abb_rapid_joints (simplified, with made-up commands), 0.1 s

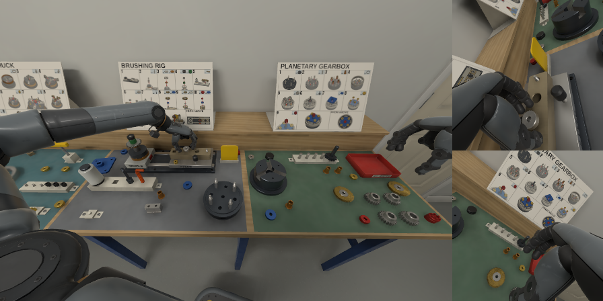R joints 83 117 -68 130 99 -58 28, 500 -340 1144, 0 0 -100, 99 17 0, 62, tips 17 7 124, 27 86 125, 6 86 125, -13 40 67. L joints 66 92 -73 105 114 -43 -28, 578 328 957, 0 1 -100, -68 73 1, 40, tips 17 -18 123, 26 -75 125, 6 -74 124, -13 -41 61. Torso joints 639. Base. Head 15 42. Camera 131 22 1400, 72 19 -67, 26 -97 0
T_ROB_R: MoveAbsJ [83.3,117.0,-67.8,130.3,99.3,-58.4,28.1], v10, fine, tool0;
T_ROB_R: g_MoveTo 62.4;
T_ROB_R: Set_thumb [17.0,7.3,123.8];
T_ROB_R: Set_index [27.1,86.1,125.1];
T_ROB_R: Set_middle [5.6,86.1,125.2];
T_ROB_R: Set_ring [-13.1,40.1,66.8];
T_ROB_L: MoveAbsJ [66.1,91.9,-73.3,105.2,114.3,-43.3,-28.2], v10, fine, tool0;
T_ROB_L: g_MoveTo 40.1;
T_ROB_L: Set_thumb [17.1,-18.0,123.4];
T_ROB_L: Set_index [26.1,-74.8,124.6];
T_ROB_L: Set_middle [5.6,-74.4,124.3];
T_ROB_L: Set_ring [-13.3,-40.6,61.4];
Set_torso [638.7];
Set_base [0.0,0.0,0.0];
Set_head [15.0,42.0];

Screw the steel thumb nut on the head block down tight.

T_ROB_R: MoveAbsJ [83.2,116.9,-67.8,130.3,99.2,-58.4,28.2], v10, fine, tool0;
T_ROB_R: g_MoveTo 62.5;
T_ROB_R: Set_thumb [16.9,7.4,123.8];
T_ROB_R: Set_index [27.2,86.5,125.0];
T_ROB_R: Set_middle [5.6,86.3,125.2];
T_ROB_R: Set_ring [-13.1,40.1,66.9];
T_ROB_L: MoveAbsJ [66.5,95.6,-78.0,114.2,91.9,-35.2,6.6], v400, fine, tool0;
T_ROB_L: g_MoveTo 42.2;
T_ROB_L: Set_thumb [17.0,-16.7,123.2];
T_ROB_L: Set_index [26.3,-75.8,124.5];
T_ROB_L: Set_middle [5.6,-75.4,124.2];
T_ROB_L: Set_ring [-13.3,-40.2,65.8];
